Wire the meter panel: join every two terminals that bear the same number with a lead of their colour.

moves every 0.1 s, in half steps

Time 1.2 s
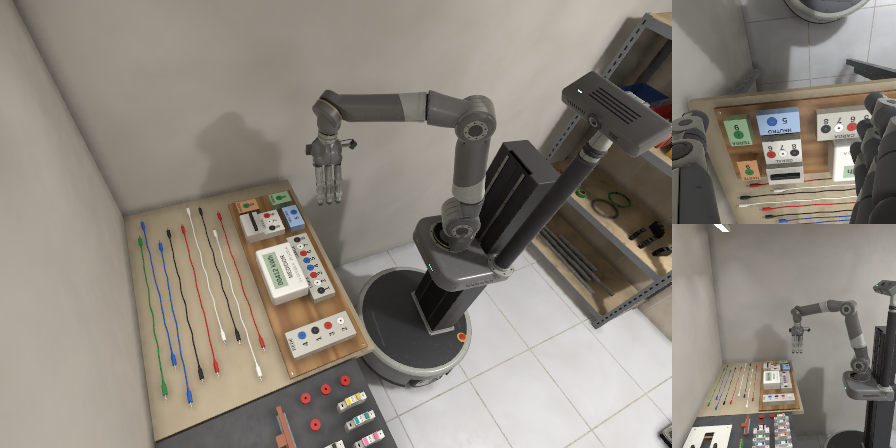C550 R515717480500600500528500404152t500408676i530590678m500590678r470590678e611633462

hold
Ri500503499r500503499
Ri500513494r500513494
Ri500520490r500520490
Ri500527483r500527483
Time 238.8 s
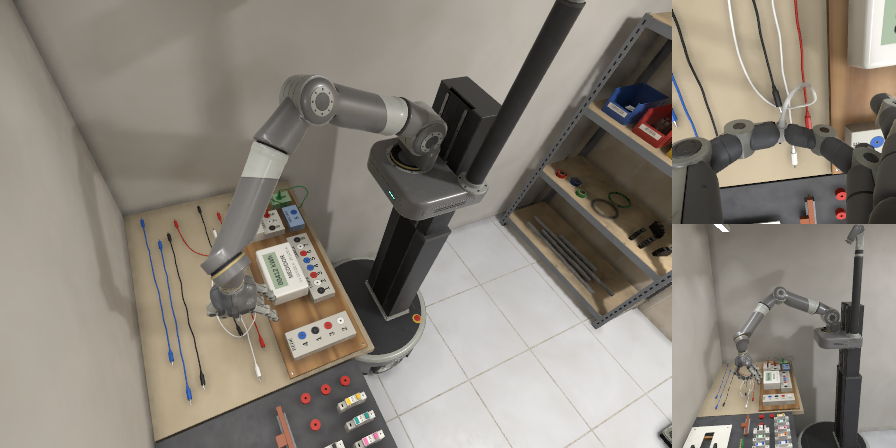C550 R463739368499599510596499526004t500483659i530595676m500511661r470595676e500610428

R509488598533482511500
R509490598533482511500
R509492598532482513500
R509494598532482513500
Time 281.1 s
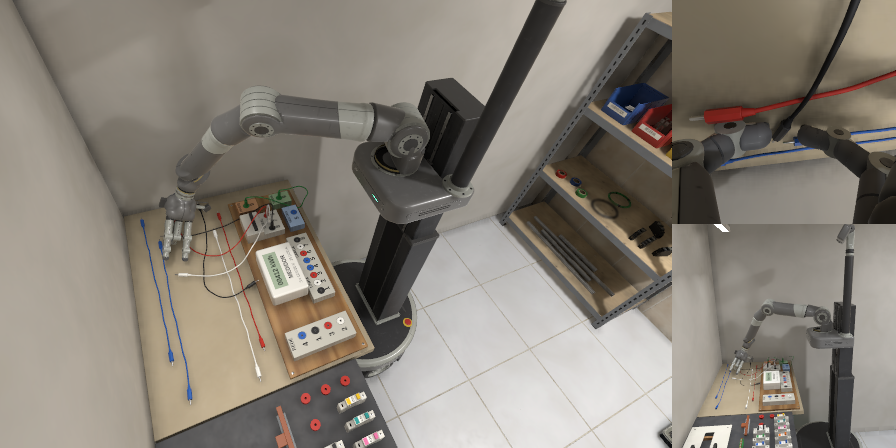C550 R386769448463587468542485411024t500476657i530625657m500523660r470624657e471634448

Rt500498501
hold
Rt500502501m500496500
Rt500503501m500495500
Rt500503501m500495500
Rt500503501m500495500
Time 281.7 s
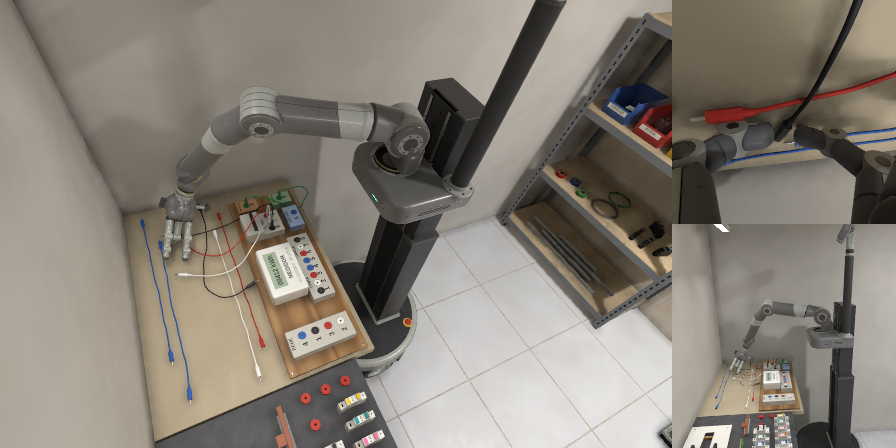C550 R385769448463587468542485411017t500479657i530625657m500519660r470624657e471634448

Rm500495500
Rt500502501m500495500
Rt500503501m500495500
Rt500503501m500495500
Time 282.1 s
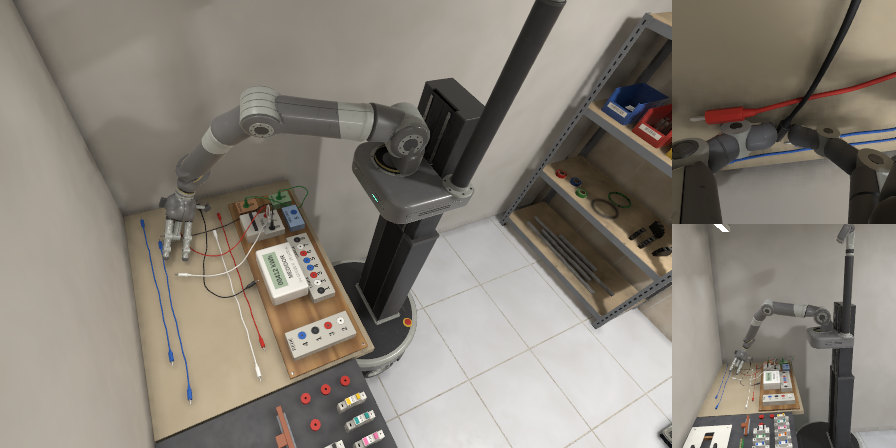C550 R385769448463587468542485411008t500482657i530625657m500513660r470624657e471634448

Rt500499500m500499499
Rt500501499i500497502m500496497r500499501
Ri500495504r500497503
Rt500502500i500493506m500496499r500496504
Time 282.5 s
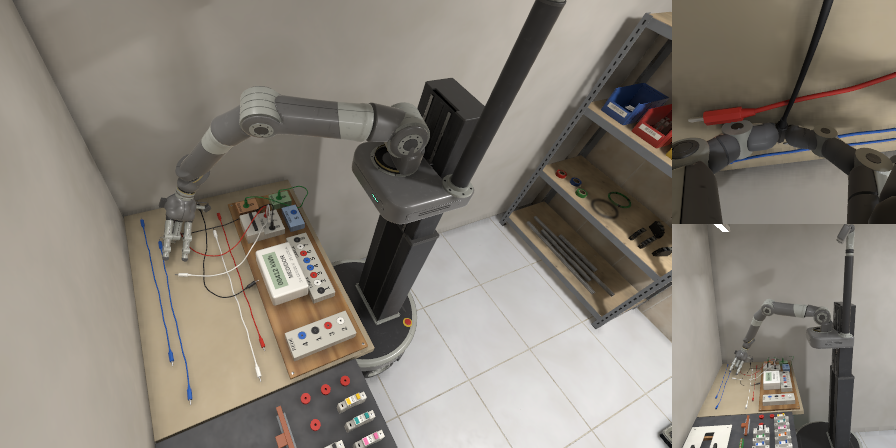C550 R385770448463587468542485411005t500482657i530622659m500511659r470623658e471634448

Ri500494505m500496499r500495504
Rt500503499i500493506m500495498r500495504
Rt500504498i500493505m500494497r500497502
Rt500505498m500493497r500499500
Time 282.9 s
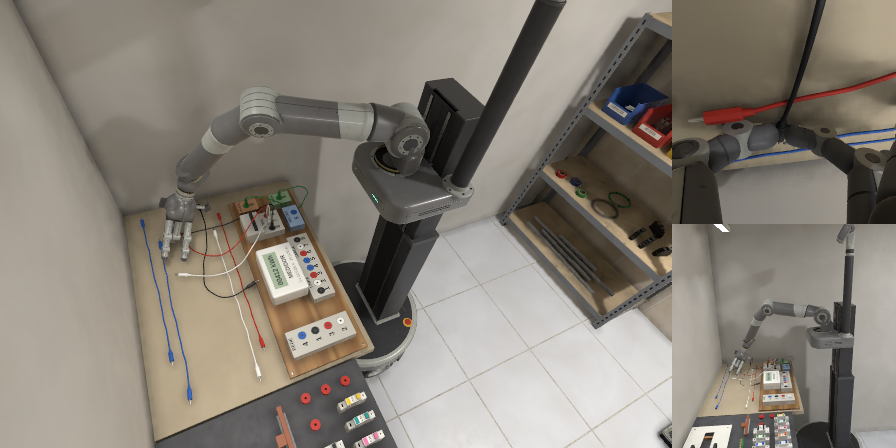C550 R385769448463587468542485411005t500483657i530615665m500511659r470615665e471634448

Rm500492496r500501499
Rt500506498i500495503m500491496r500502499
Rt500506497i500494504m500490495r500502498
R502500498t500507497i500493504r500501499
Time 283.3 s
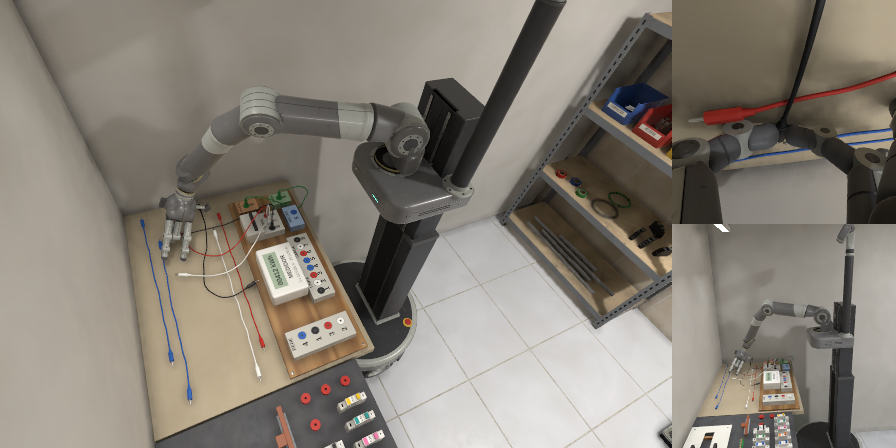C550 R386769448463587467542484411005t500483657i530609669m500511660r470612668e471634448

R500494498i500493504m500489494r500498501
R500488498t500508496m500488494r500494504
R500482500t500509495i500493504m500487493r500493504
R500478500t500507496i500493503m500491495r500493504
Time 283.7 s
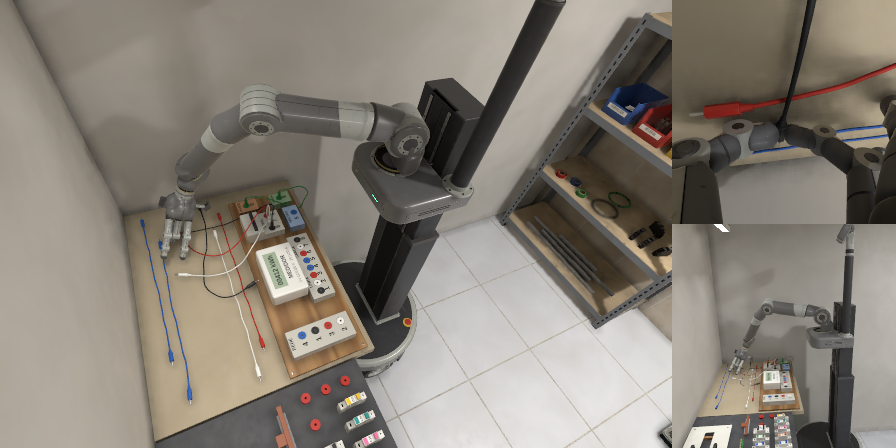C550 R386767447464587467542484411004t500483658i530602673m500510660r470607670e472632448

R500478500t500505497i500494503m500494497r500494503
R500488500i500495502r500494503
Rr500494503
Rr500494503
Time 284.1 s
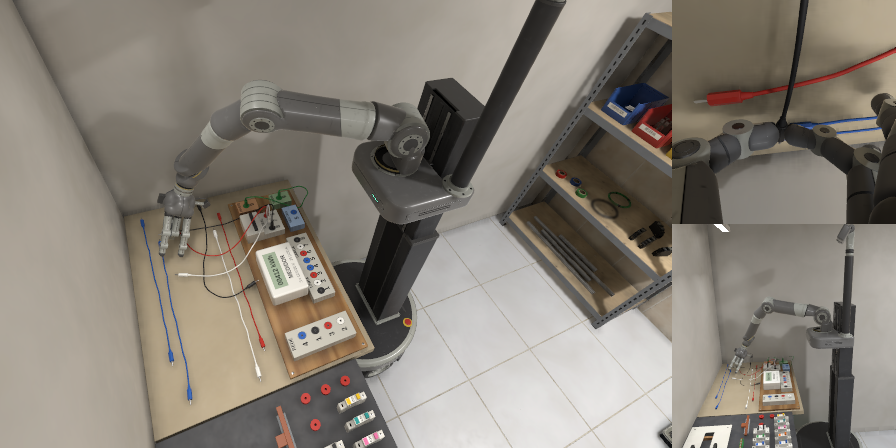C550 R386764447464587467542484411004t500483658i530595676m500511660r470599674e472630447

hold
R502496500i500501500m500493496
R504478499t500508496i500502499m500489494r500500499
R510458498500498500500t500509495i500501500m500488493
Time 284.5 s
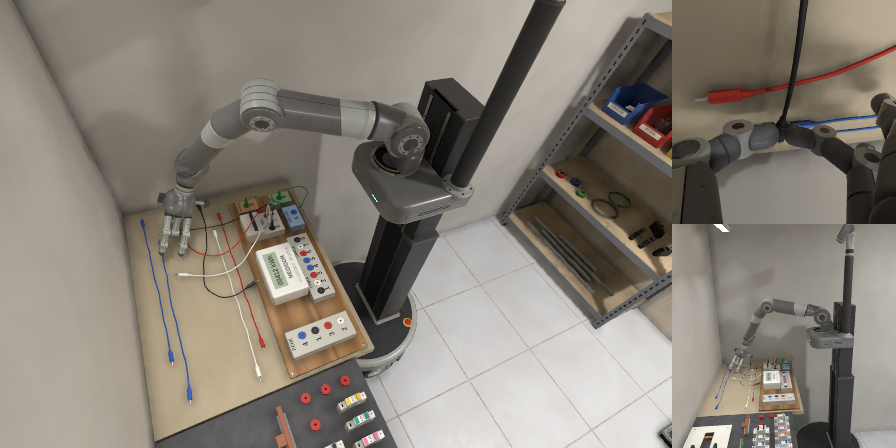C550 R386763447464587467542484411004t500483658i530596676m500511660r470596676e473628447

R527444494504494503500m500487493r500500499
R544436488509490505500i500499501r500499501
R561438483515482510500t500510494m500486492
R574444481522474515500t500512493m500483490e547416454
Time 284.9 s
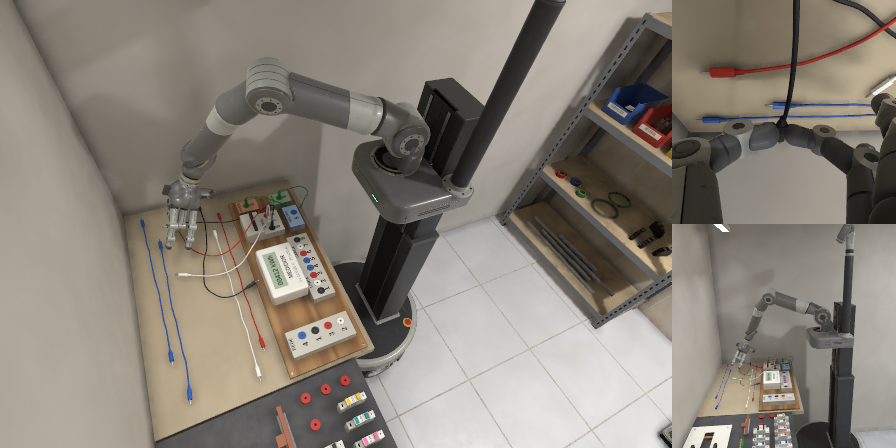C550 R395749445462587470551493414004t500483658i530596676m500511660r470595676e479611442

R582452480526470514500t500513492i500499500m500480488e555424445
R586458478527470512500t500515491m500478486e559432442
R590462477528472512500t500516490m500476484
R590466477529472510500t500518489i500501499m500474483r500501500
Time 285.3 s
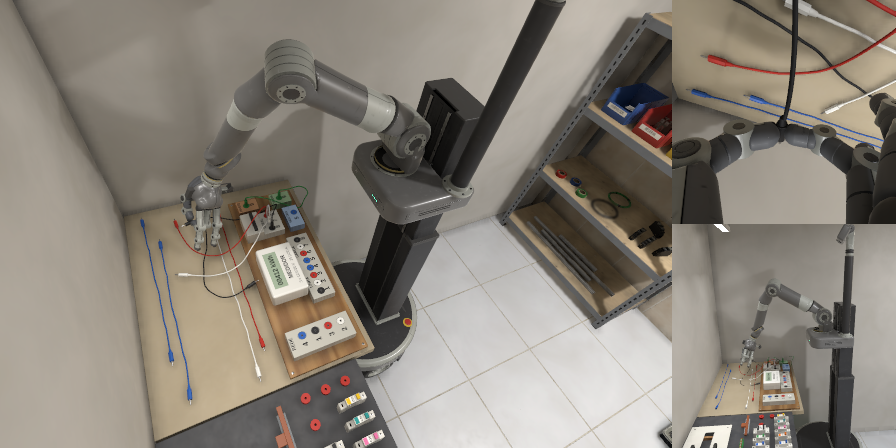C550 R414739441457588479568516428004t500483658i530594676m500511661r470595676e492596429

R592470477529474506500t500518488m500474482r500501499
R592472477532474505500m500473481
R590474477532476503500t500519487m500472480
R590476479532478501500
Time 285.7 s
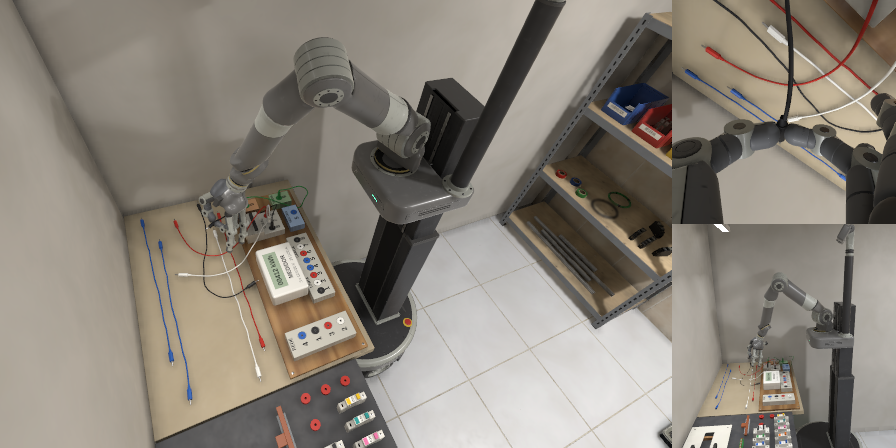C550 R432733437456589489578532446004t500484659i530595676m500511661r470595676e510587414

R590478479535478497500
R592480479537478495500i500499501r500499501
R590482481537482493500
R586484482538486489500
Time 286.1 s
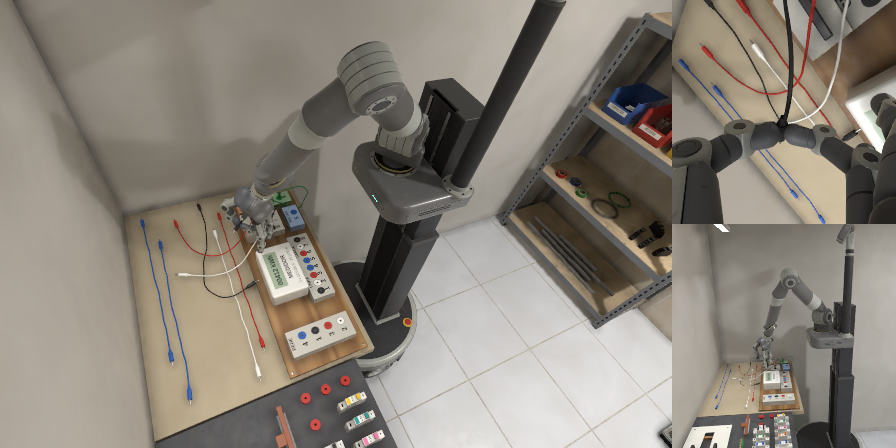C550 R455727432459591508587541473004t500484659i530595676m500511661r470595676e530581404

R571486486536490489500
R552488490530492490500e491458561
R546490491528494488500e485474544
R548492489531498484500e488490525
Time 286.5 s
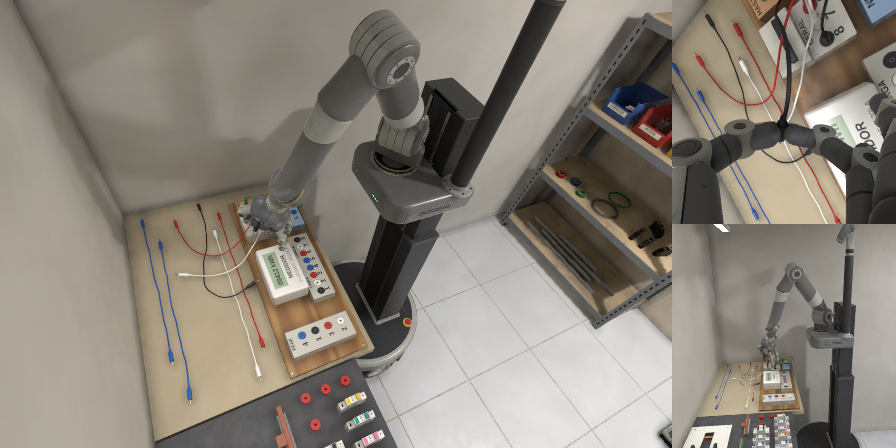C550 R469724430465590527591539489004t500484659i530594676m500511661r470595676e533572414

R552492490535500481500e485504506
R556492490542502476500
R553492494547506473500
R551496497549512469500e483556439
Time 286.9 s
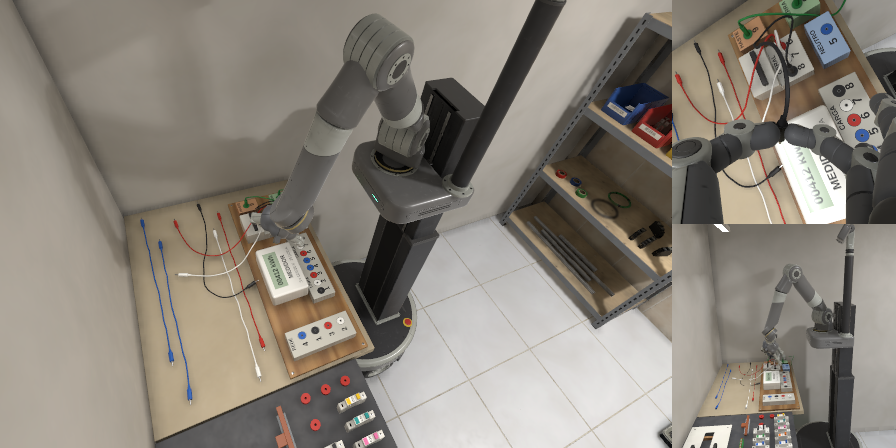C550 R480722429478584550596527498004t500484659i530594677m500511661r470595676e530575411

R544500501552516465500e475576425
R533504509554520464500
R517510521554522466500
R493520535536518475500
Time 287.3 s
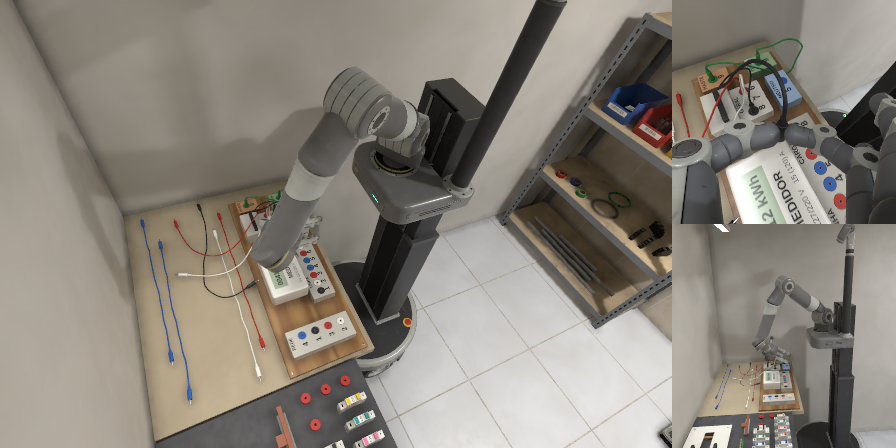C550 R489721432505560580600503492004t500484659i530594677m500511661r470595676e522594397

R475526547518510489500
R471526542t500517488m500474482r500499500
R476524527t500514490i500497501m500479486r500497501
R486514510t500511493i500495502m500484491r500496502
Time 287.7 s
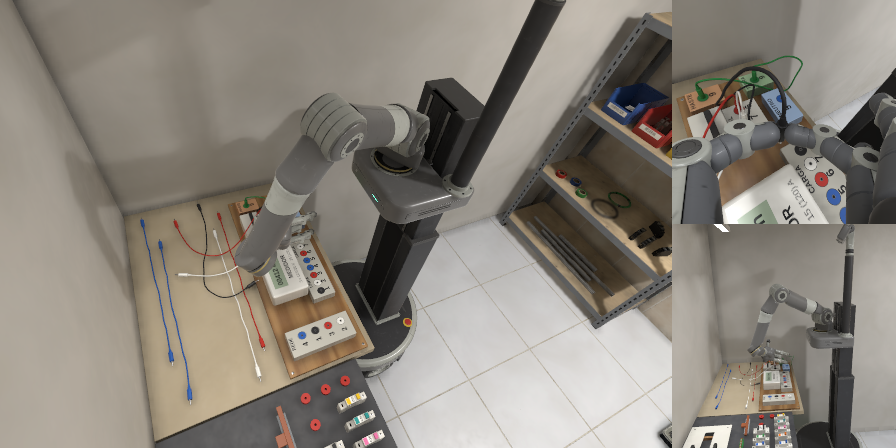C550 R484727441515549586599496485004t500484659i530594677m500511661r470593677e513604395

R496506501500500500500t500510493i500498501m500486492r500498501
R500500500i500501500r500501500
Ri500502499r500502499
Ri500502499r500502499
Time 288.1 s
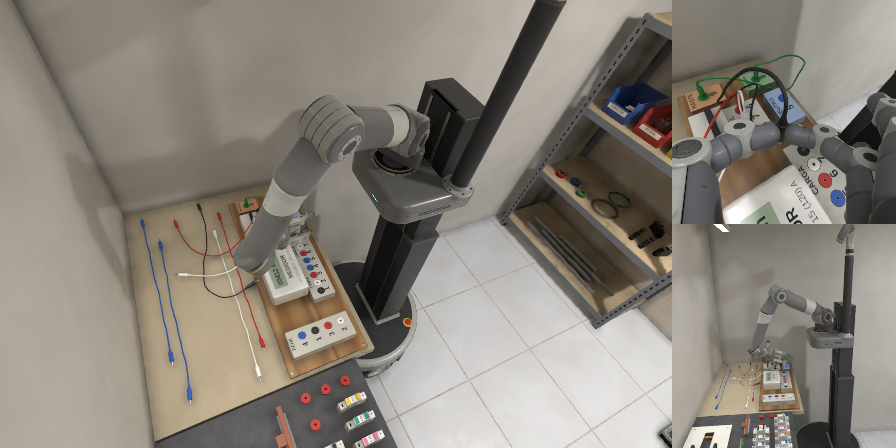C550 R484728441515549586599496485004t500484658i530593677m500511662r470592677e513604395

hold
hold
B496500500
B483500500
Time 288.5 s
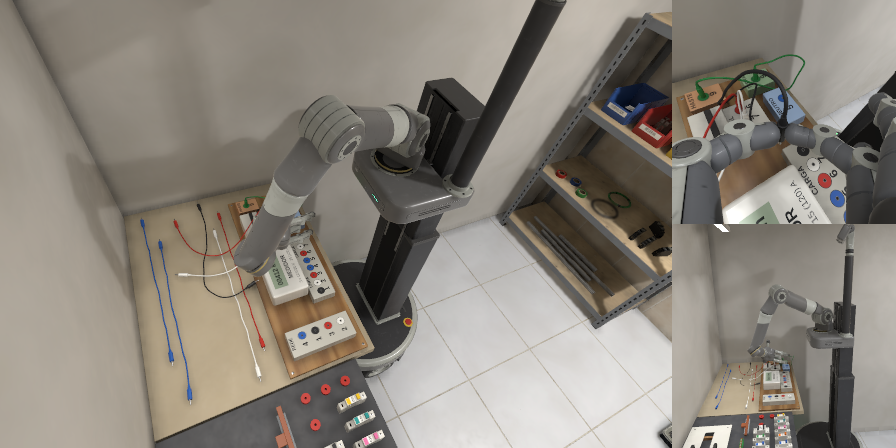C550 R485728441515549586599496485004t500484658i530594677m500511662r470593677e513604396

B470500500
B464500500
R504498503 B469500501
B482500501
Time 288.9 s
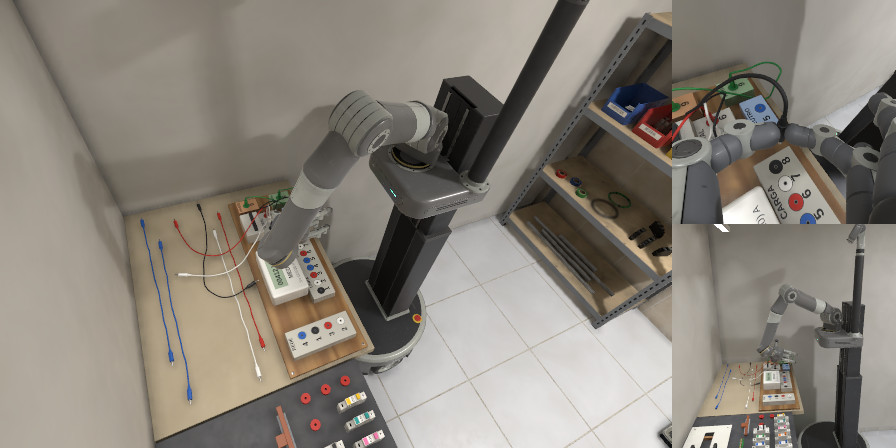C550 R498727448515549586599496485004t500484658i530594677m500511662r470593677e526604401

hold
hold
hold
hold
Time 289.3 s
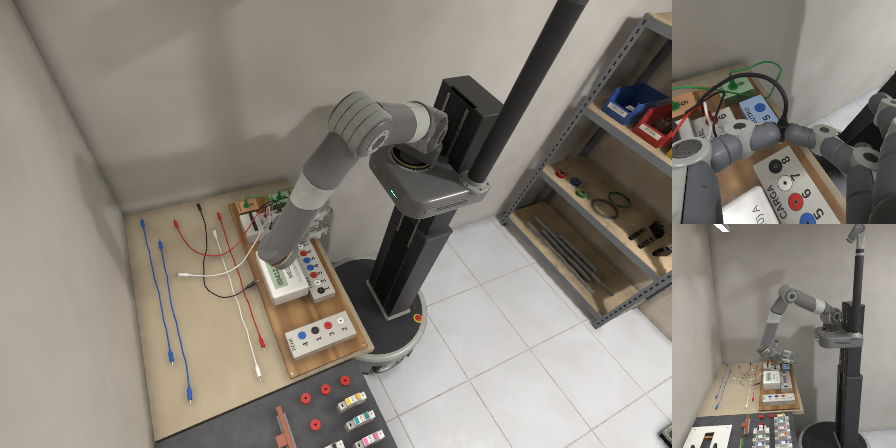C550 R498728447515549586599496485004t500484658i530594677m500511662r470593677e527604402

hold
hold
R498516500
R500534502
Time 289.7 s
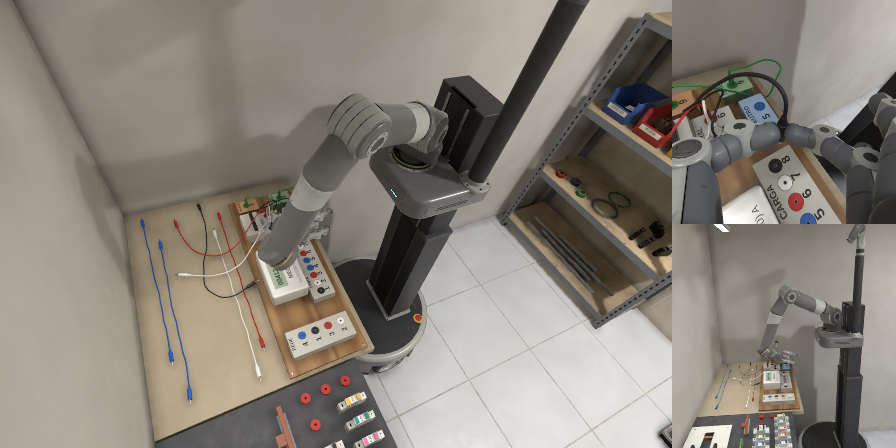C550 R498729447515549586599496485004t500484658i530594677m500511662r470593677e527605402

R500550502
R500562500
R500562502m500484490r500501499
R500558502t500512492i500501499m500481488
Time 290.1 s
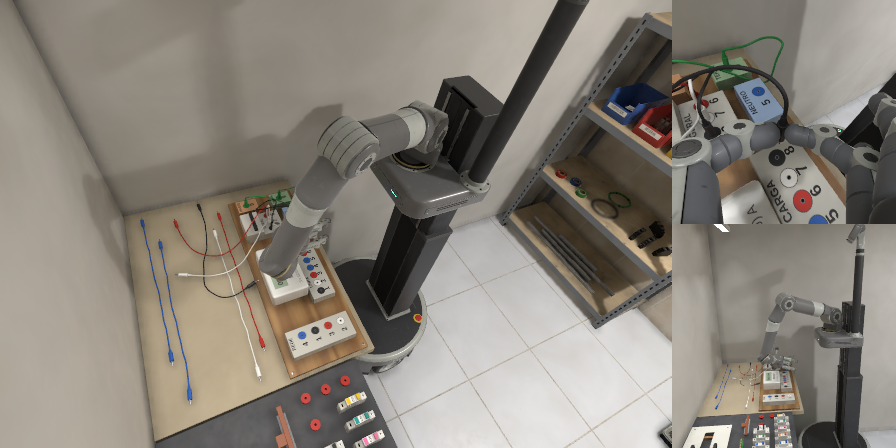C550 R498743448515548586599496485004t500484658i530594677m500511662r470594676e523616399

R500546500t500514491m500479486
R500532500t500515490m500476484
R500516500m500477485
Rt500511493i500497502m500482489r500497502
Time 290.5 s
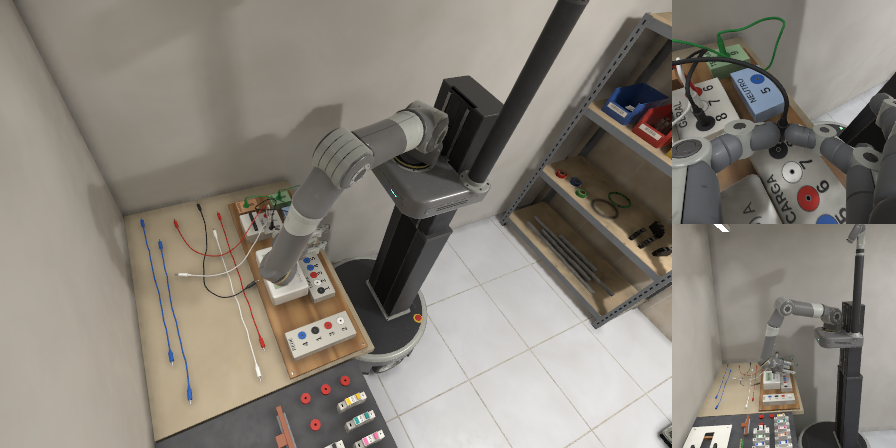C550 R498749448515548586599496485004t500484658i530594676m500511662r470594676e521623398

Rt500509494m500485491r500498501
Ri500499501r500499501
R500500500r500501500
R499504496502500498500
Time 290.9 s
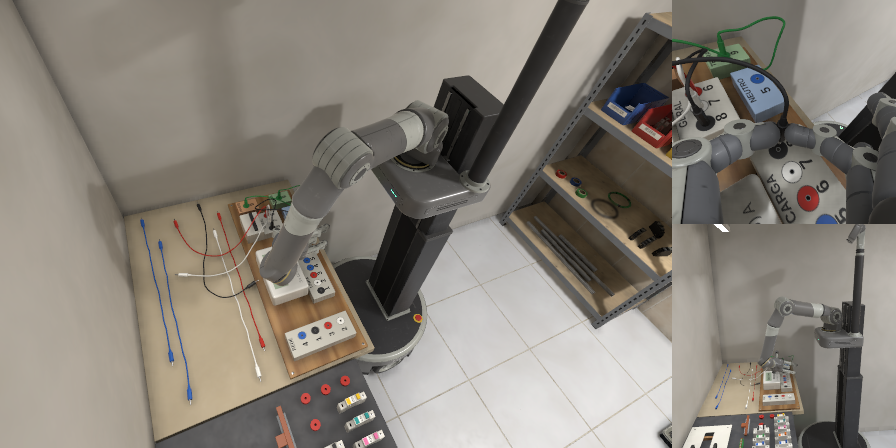C550 R498749448515548586599496485004t500484658i530593677m500511662r470594677e521623398

R497510491504500499500i500501499
R499510494
R500508498
R502506502
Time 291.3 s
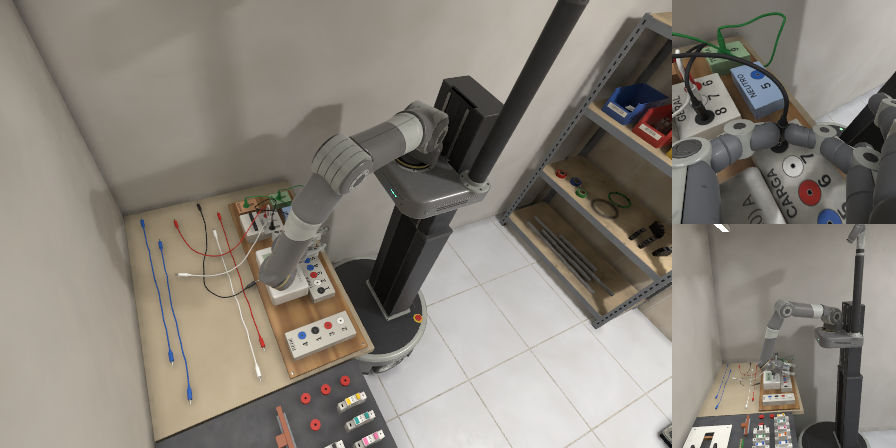C550 R498751447515547587599495485004t500484658i530593677m500511662r470594677e520626397

R500506502
R500506502
R500504502
R500502502
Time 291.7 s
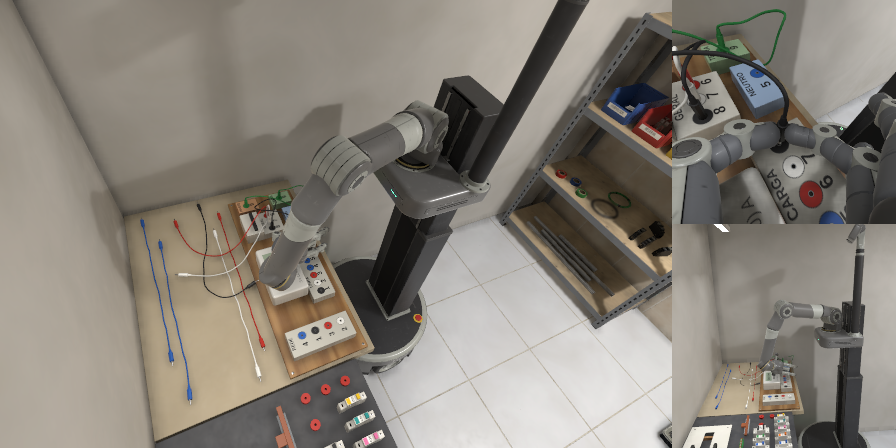C550 R498752447515547587599495485004t500484658i530593676m500511662r470594677e520627397

R500502502
R500504502
hold
hold
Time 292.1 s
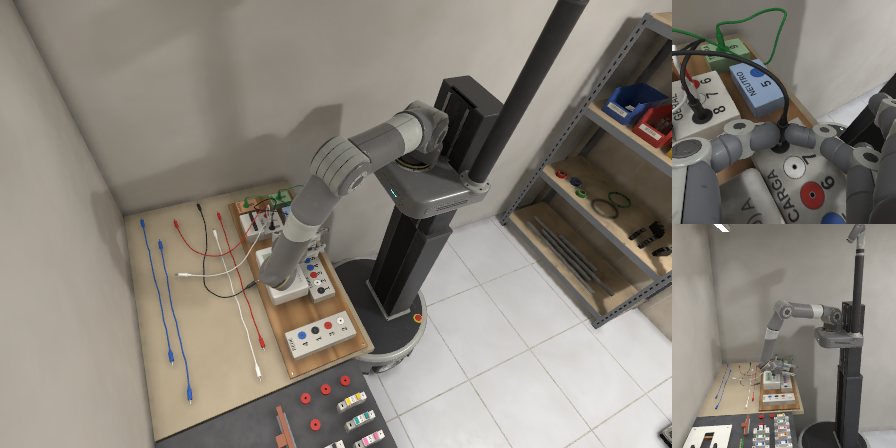C550 R498753447515547587599496485004t500484658i530594676m500511662r470594677e520628397

hold
R500502500
hold
R500504498t500510494i500501500m500484490r500501499
Rt500512493m500481488
R500504500t500514491m500479486
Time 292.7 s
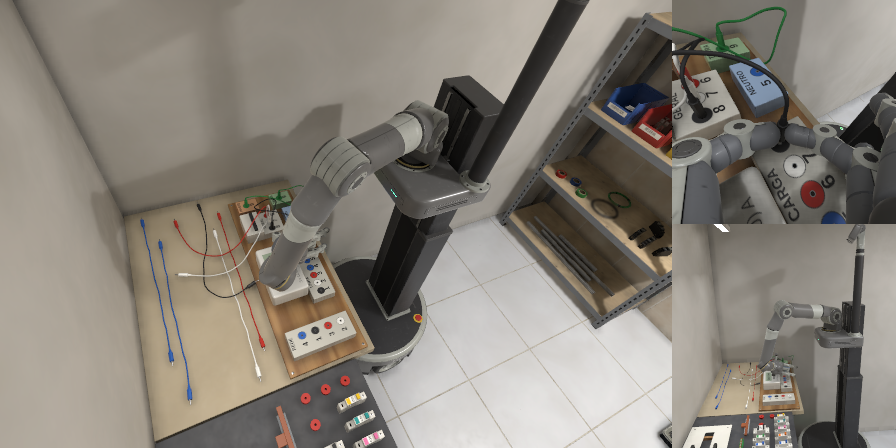C550 R498753447515547587599496485004t500484658i530595676m500511662r470594676e520628397

Rt500515490m500476484
R500506500t500517489m500474481
Rt500518488m500472479
hold
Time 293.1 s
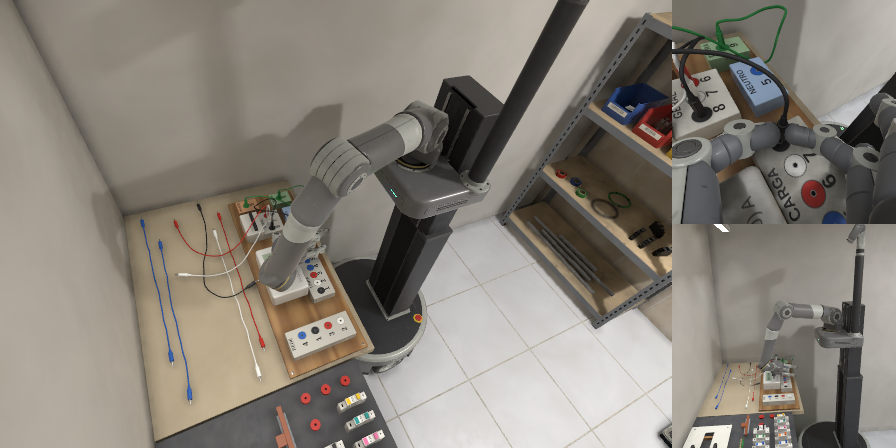C550 R498754447515547587599496485004t500484658i530595676m500511662r470595676e520628397

R502506500
hold
R502506500
hold
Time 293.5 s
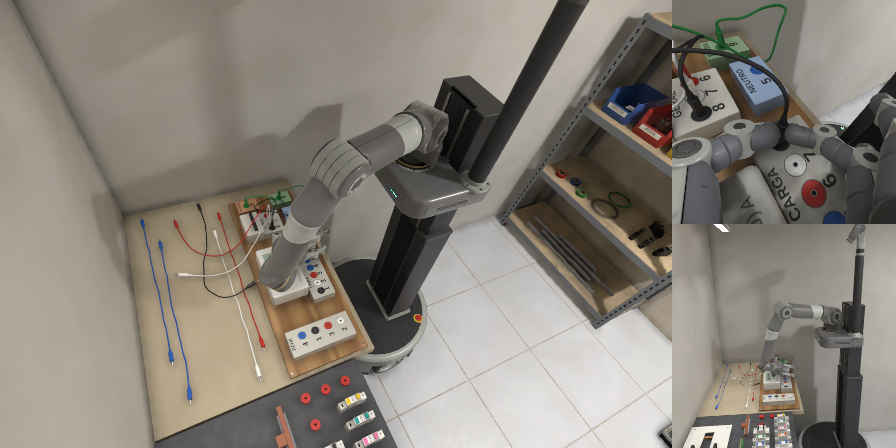C550 R498754447515547587599496485004t500484658i530595676m500511662r470595676e520629397

R502506500
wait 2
R502502500t500514491m500478485
R502498502t500505498m500492496
R501492504496500501500t500499500m500501500
R503486507491502505500t500498500m500502500
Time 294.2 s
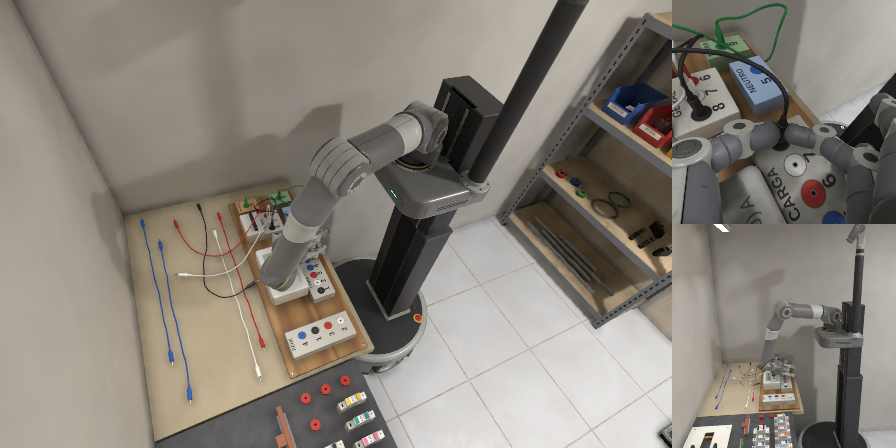C550 R498754447515548586599496485004t500484659i530595676m500511662r470595676e520627397

R503482507491504507500t500496500m500504500
R501484506491504509500t500495500m500505500
R499490504t500494499i500515492m500508499r500514493
Rt500498499i500519489m500505499r500517491
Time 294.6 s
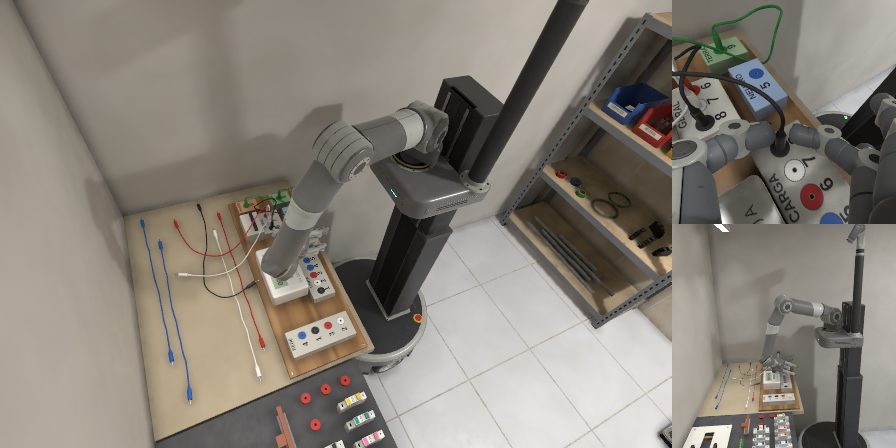C550 R498751448514554583599500483012t500480659i530595676m500515661r470595676e520620400

Ri500522486r500516490
Rt500501500i500515489r500516489
Rt500506500i500512491m500495499r500515489
Rm500494499
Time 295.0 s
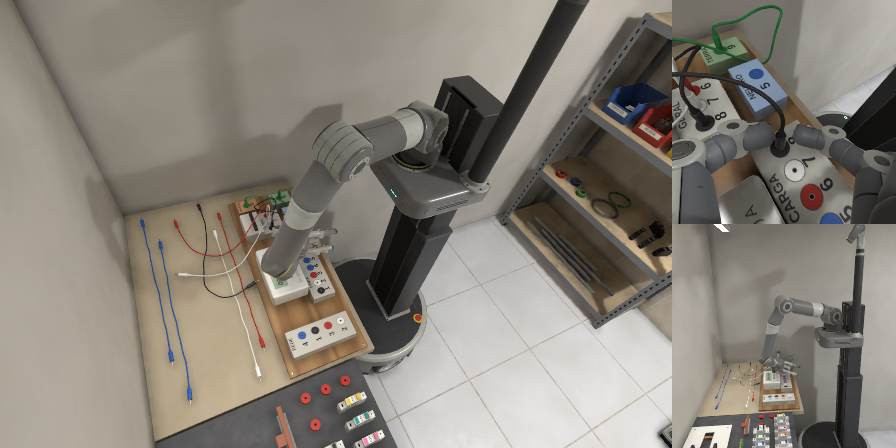C550 R498751448514554583599500483017t500478658i530619661m500519661r470619662e520620400

hold
Rt500504500m500495500
Rm500495500
Rt500501500m500495500
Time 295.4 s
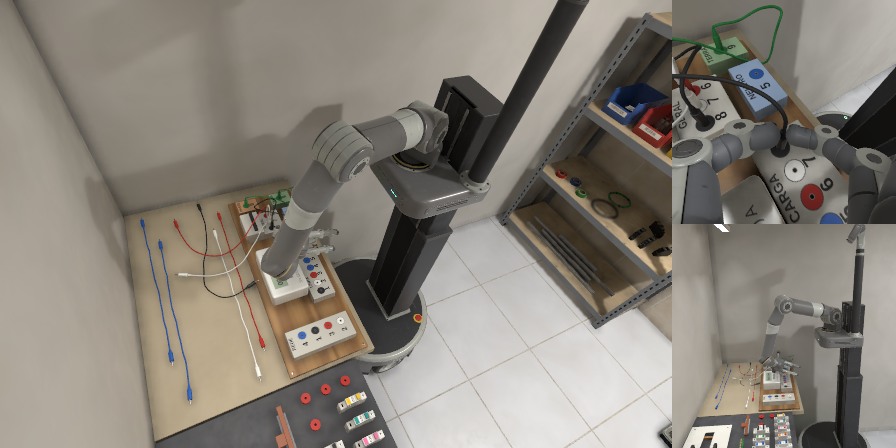C550 R498751448514554583599500483005t500484658i530625657m500512660r470624658e520620400

Rt500498500m500499500
Rt500503498i500499501m500495497r500500499
Rt500507497i500495504m500491495r500496503
Rt500509495i500492507m500488493r500493506
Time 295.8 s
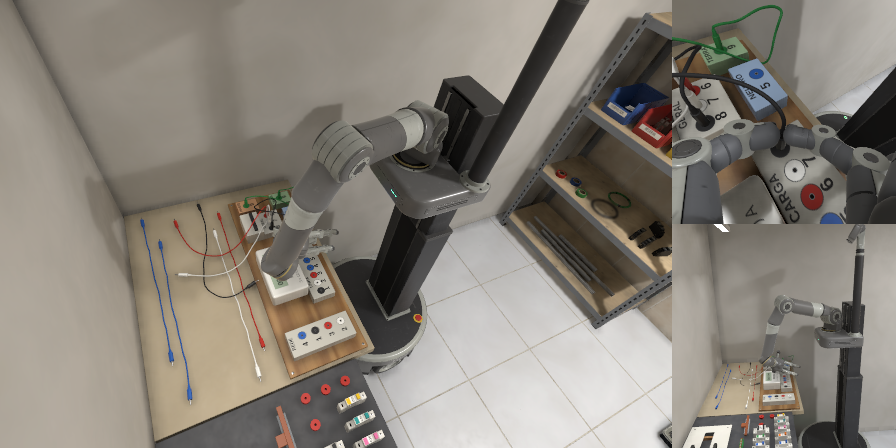C550 R498751448514554583599500483002t500484658i530623658m500510660r470620661e520620400

Ri500493506r500493506
Rt500509495i500492506r500494504
Ri500491506r500495504
Ri500493505r500495503
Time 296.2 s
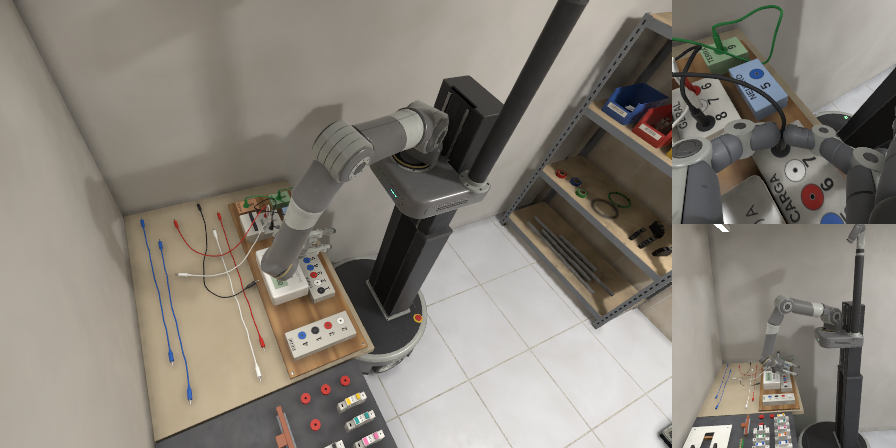C550 R498751448514554583599500483002t500484658i530612667m500510660r470611668e520620400

R502502500i500492505r500494504
R502506500i500492505m500488493
R500510500r500495503
R500514500i500495503r500498501
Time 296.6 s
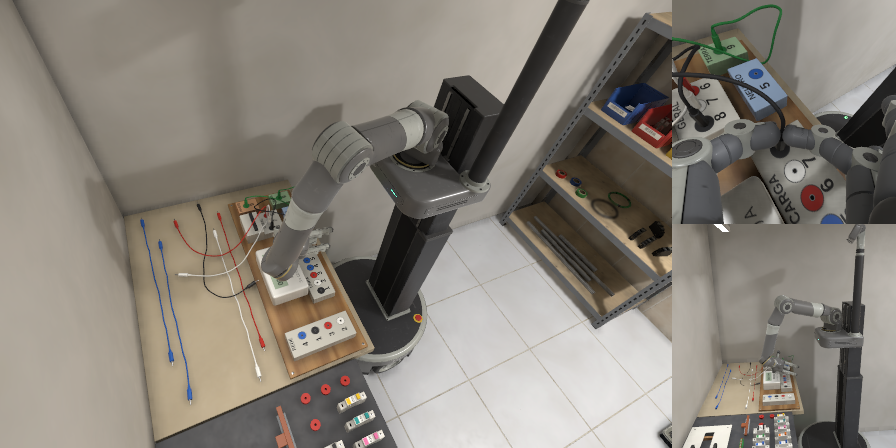C550 R498751449514554583599500483002t500484659i530604672m500509659r470605672e520621399

R500516498
R498520498r500498501
R498520500
R498522498
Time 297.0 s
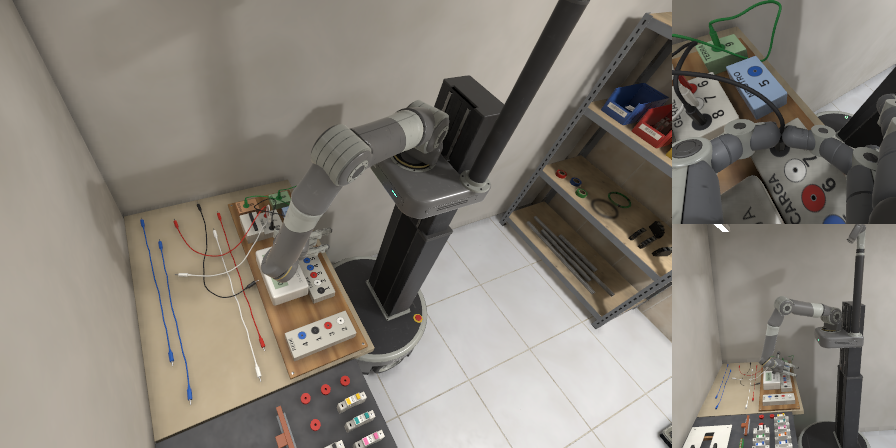C550 R498753449514554583598501483001t500484658i530601674m500509657r470602673e519622399

R498526498
Rr500498501
hold
hold
R498510498t500507496i500502499m500491498r500501499e505506495
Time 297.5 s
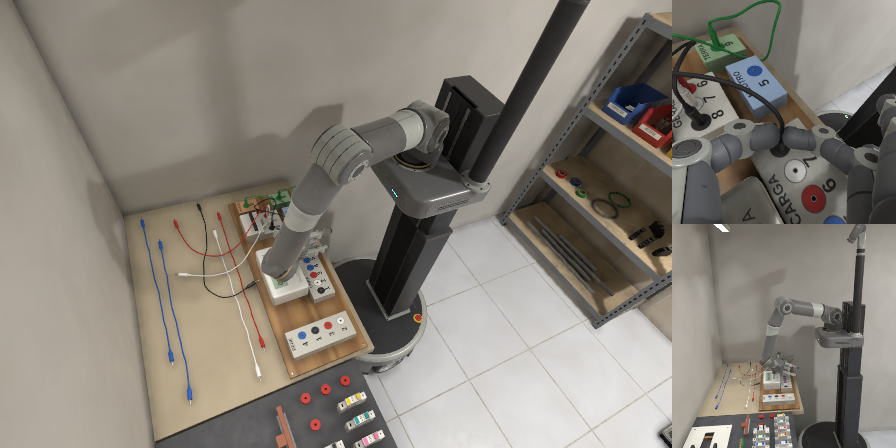C550 R498753449514554583598501482001t500484658i530601674m500509656r470601674e519622399

R498498500t500501498i500511493m500500501r500511493e507494497
R500498500t500494500i500514491m500510503r500520487e502498498
R500496498t500491500i500519486m500514503r500520486e502498498
R502484484500500500500t500491501i500513490m500514503e511486496
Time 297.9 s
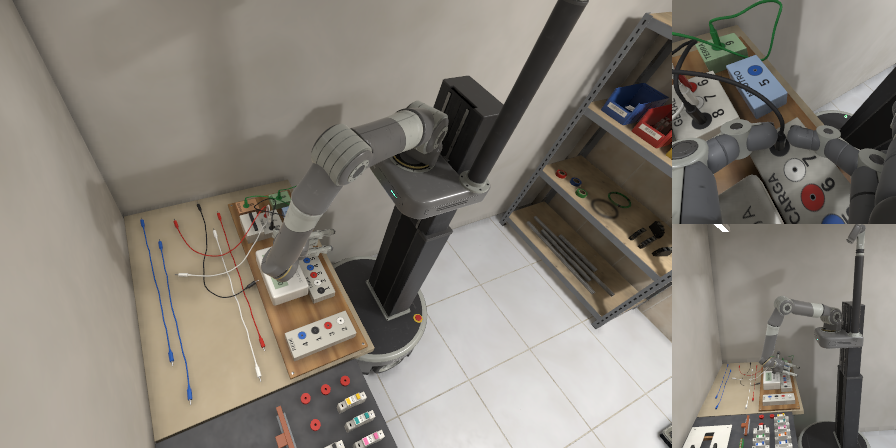C550 R498752448514554583599500483013t500480658i530615665m500516659r470618663e520621399

R503468468t500495500i500510492m500507501r500506495
R500448458m500502500r500503497
R496430457498498502500
R490418462490490513500r500502498
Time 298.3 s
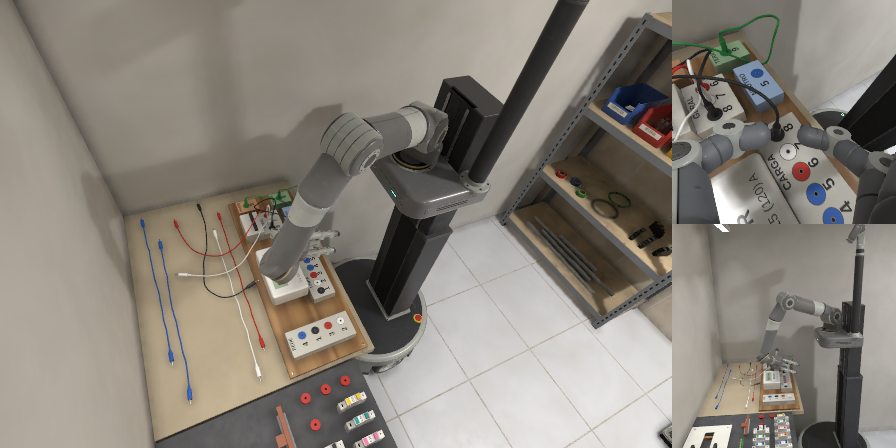C550 R498743441514555582599500483025t500475657i530625657m500523660r470622659e525612399

R483410467482480524500r500504496
R476412472475476533500
R467420475470476536500
R459428478466476539500
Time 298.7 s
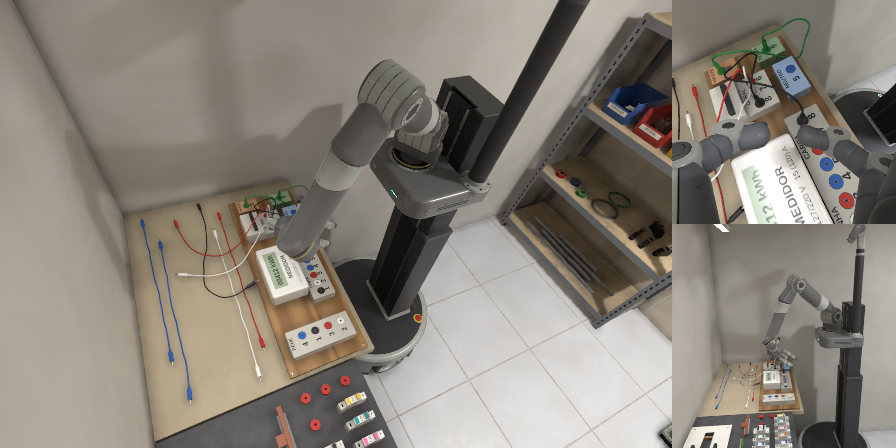C550 R492722433485570570598522498025t500475658i530625657m500523660r470622660e541586407

R453434479464478539500
R447440478460484538500
R441446477456490536500
R432456480455496532500e541462538
